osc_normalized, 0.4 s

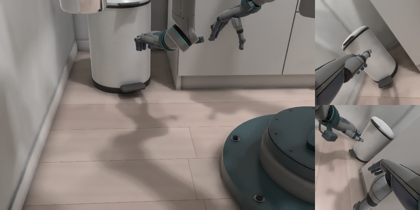R 393 -185 260, 0 0 -100, 99 -11 0, 93, tips 15 -10 122, 21 103 119, 4 105 123, -13 105 119, -28 101 98. L 586 -36 209, 39 -17 -91, -83 38 -42, 0, tips 65 -96 79, 23 -88 110, 5 -93 116, -14 -87 111, -33 -77 96. Camera -19 877 660, 47 -73 -50, -84 -55 2

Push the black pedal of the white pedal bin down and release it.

[-0.001, 0.001, -0.263, 0.000, 0.000, 0.000, -1.00, 0.000, 0.000, 0.000, 0.000, 0.000, 0.000, 0.000, 0.000, 0.000, 0.000, 0.000, 0.000, 0.000, 0.000, 0.000, -0.001, 0.000, -0.262, 0.000, 0.000, 0.000, 1.00, 0.000, 0.000, 0.000, 0.000, 0.000, 0.000, 0.000, 0.000, 0.000, 0.000, 0.000, 0.000, 0.000, 0.000, 0.000]
